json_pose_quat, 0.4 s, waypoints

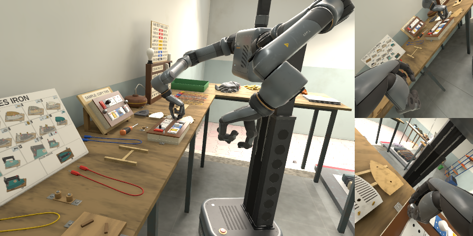R 436 -92 67, 0 0 -100, -99 14 0, 10, tips 16 32 123, 24 57 124, 6 59 124, -13 40 64. L 349 608 201, 0 -1 -100, -77 64 0, 11, tips 17 -27 108, 26 -66 109, 6 -44 75, -13 -40 67. Base. Camera 581 1189 463, -11 -95 -30, -99 10 6
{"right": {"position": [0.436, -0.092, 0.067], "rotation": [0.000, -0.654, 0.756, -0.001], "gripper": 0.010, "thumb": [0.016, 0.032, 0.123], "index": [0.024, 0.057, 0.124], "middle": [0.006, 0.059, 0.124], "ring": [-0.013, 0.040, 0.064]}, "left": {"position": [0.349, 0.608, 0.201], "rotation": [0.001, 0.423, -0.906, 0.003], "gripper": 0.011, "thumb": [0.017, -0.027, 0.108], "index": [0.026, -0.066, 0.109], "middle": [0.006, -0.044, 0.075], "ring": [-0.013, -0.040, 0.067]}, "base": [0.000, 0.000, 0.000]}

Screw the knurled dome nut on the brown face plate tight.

{"right": {"position": [0.434, -0.090, 0.068], "rotation": [0.002, -0.341, 0.940, -0.001], "gripper": 0.000, "thumb": [0.020, 0.060, 0.112], "index": [0.023, 0.044, 0.119], "middle": [0.006, 0.046, 0.118], "ring": [-0.013, 0.040, 0.060]}, "left": {"position": [0.348, 0.608, 0.201], "rotation": [0.001, 0.421, -0.907, 0.002], "gripper": 0.012}}
